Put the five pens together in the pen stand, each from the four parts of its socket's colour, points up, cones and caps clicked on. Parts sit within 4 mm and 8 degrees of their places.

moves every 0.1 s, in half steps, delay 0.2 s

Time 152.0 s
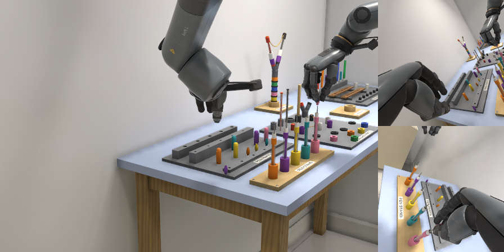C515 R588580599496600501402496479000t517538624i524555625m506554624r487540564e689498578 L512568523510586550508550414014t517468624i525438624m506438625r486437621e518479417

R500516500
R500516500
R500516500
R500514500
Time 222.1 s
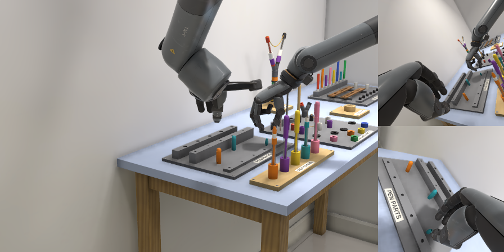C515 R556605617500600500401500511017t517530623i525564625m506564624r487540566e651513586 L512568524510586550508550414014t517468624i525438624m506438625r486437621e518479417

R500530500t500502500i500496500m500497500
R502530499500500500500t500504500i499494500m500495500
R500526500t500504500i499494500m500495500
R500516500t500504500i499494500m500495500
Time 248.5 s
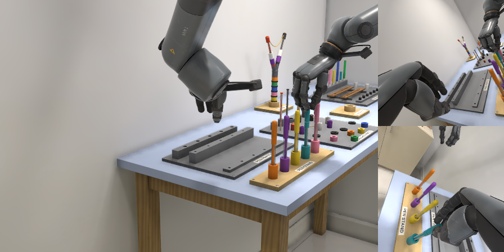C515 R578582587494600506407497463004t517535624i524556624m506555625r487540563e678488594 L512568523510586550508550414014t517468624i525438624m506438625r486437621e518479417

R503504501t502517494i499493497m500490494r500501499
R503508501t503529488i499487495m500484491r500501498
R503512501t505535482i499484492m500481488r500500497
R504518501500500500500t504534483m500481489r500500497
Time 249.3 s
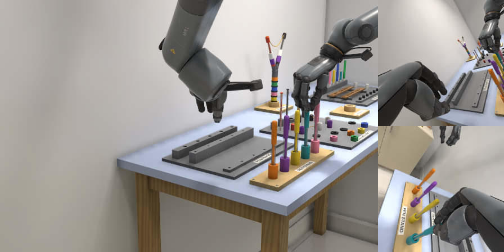C515 R578583587492599506408495462000t518538623i524553623m506555624r487541559e678489593 L513568523510586551508550414014t517468624i525438624m506438625r486437621e518479417

R511530503r500501499
hold
hold
hold
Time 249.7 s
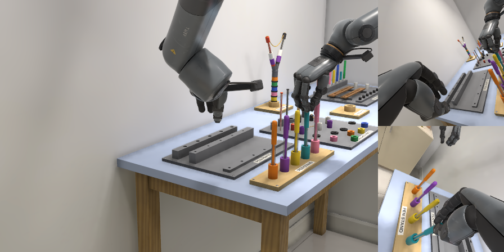C515 R578583587492599507408495462000t518538622i524553623m506555625r486542557e678489593 L513568523510586551508550414014t517468624i525438624m506438625r486437621e518479417

R506516500t503526488i499488495m500484492
R502502499t502521491i499491496m500487494
R498494501t501518493i499492497m500489495
R498488501t501515494i499493497m500490495
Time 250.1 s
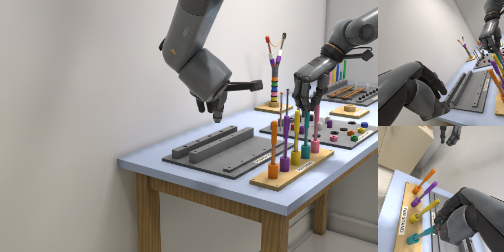C515 R578583587493600506408496462000t518538623i524554624m506555625r486543557e678489593 L513568523510586550508550414014t517468624i525438624m506438625r486437621e518479417

R500488500t500511496i500495498m500492496
Rt500508498i500496499m500494497r500500499
Rt500507498
Ri500497499m500495498
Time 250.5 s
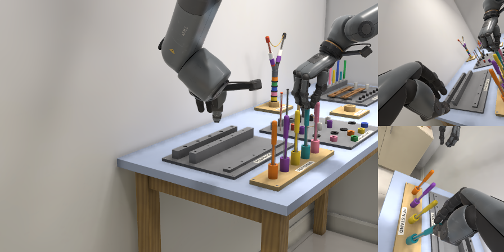C515 R578581587494600506407496462002t518536623i524555624m506555625r486543556e678487594 L512568523510586550508550414014t517468624i525438624m506438625r486437621e518479417

R498500501
hold
Rt500507498
hold
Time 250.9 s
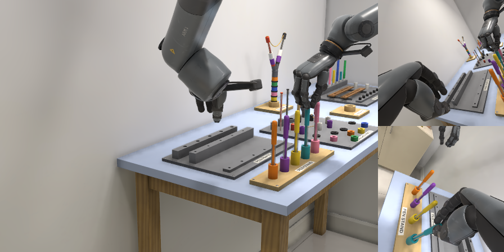C515 R578581587494600506407496462002t518536623i524555624m506555625r486543556e678487594 L512568524510586550508550414014t517468624i525438624m506438625r486437621e518479417

R502502499t500505499i500498500m500497499
R502508499t500501500i500499500m500499500
R502512499t500499500i500501500m500501500
R500508500i500502500m500501500
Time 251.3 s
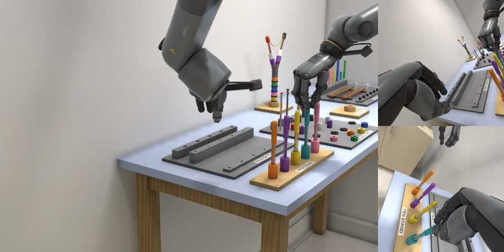C515 R578582587494600506407496462003t518536624i524555625m506556626r486543556e678488594 L512568523510586550508550414014t517468624i525438624m506438625r486437621e518479417

Rt500498500i500503500m500502500
Rt500498500i500503500m500503500
Rt500493500i501508500m500510500r500499503
R500500500t499492500i501509500m500511499r500498506
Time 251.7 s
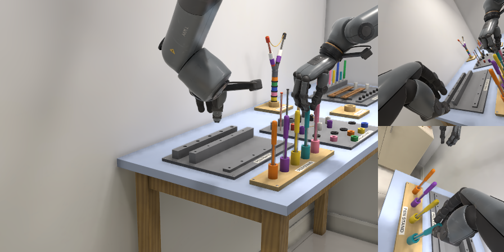C515 R578583587494600506407496462009t518533624i525558624m506559626r486543556e678488593 L512568523510586550508550414014t517468624i525438624m506438625r486437621e518479417

Rt499495500m500507499r500498508
Ri500503500m500502499r500499506
Rr500500504
Rm500499500r500500503
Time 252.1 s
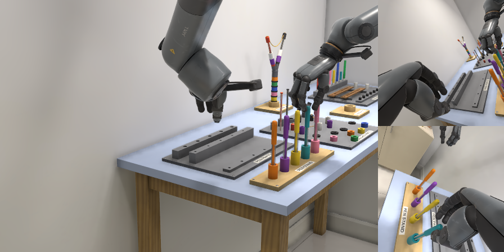C515 R578583587494600506407496462023t517527624i525566625m506567624r487540564e678488593 L512568524510586550508550414014t517468624i525438624m506438625r486437621e518479417

R500496500t500498500i500502500m500501500
R500480500t500492500i501508500m500507500
R502462499t500489500i501511500m500511500
R502452499
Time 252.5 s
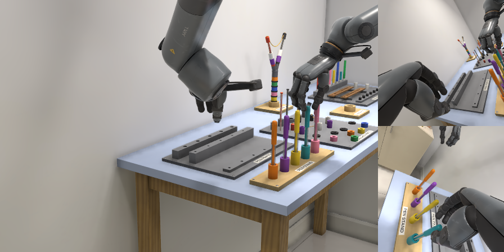C515 R578581587494600506407496462028t517525624i526569625m506569624r487540566e678487594 L512568524510586550508550414014t517468624i525438624m506438625r486437621e518479417

R499450498
R500450500m500501500
R498450501
R500450500
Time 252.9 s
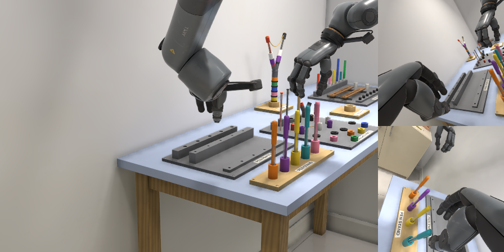C515 R578570587494600506407496462045t517516624i526578625m506578624r487540567e680479596 L512568523510586550508550414014t517468624i525438624m506438625r486437621e518479417

R500452500
R499470498
R499490498
hold
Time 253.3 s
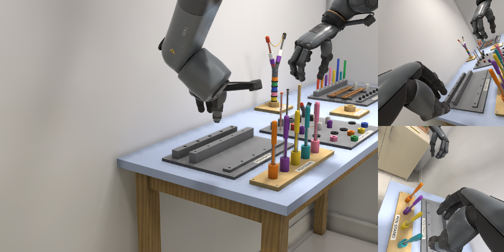C515 R578561587494600506407496462045t517516624i526578625m506578624r487540567e681470598 L512568523510586550508550414014t517468624i525438624m506438625r486437621e518479417

hold
hold
hold
hold
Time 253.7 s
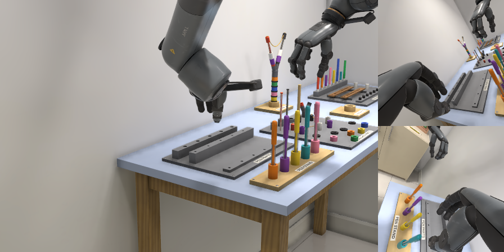C515 R578560587494600506407496462045t517516624i526578625m506578624r487540567e681470598 L512568524510586550508550414014t517468624i525438624m506438625r486437621e518479417

hold
hold
hold
hold
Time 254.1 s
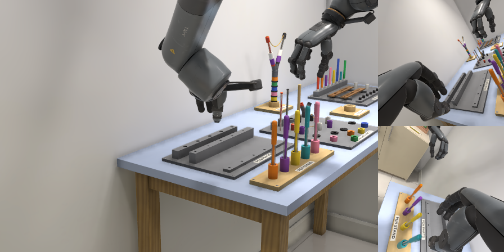C515 R578560587494600506407496462045t517516624i526578625m506578624r487540567e681470598 L512568523510586550508550414014t517468624i525438624m506438625r486437621e518479417

done
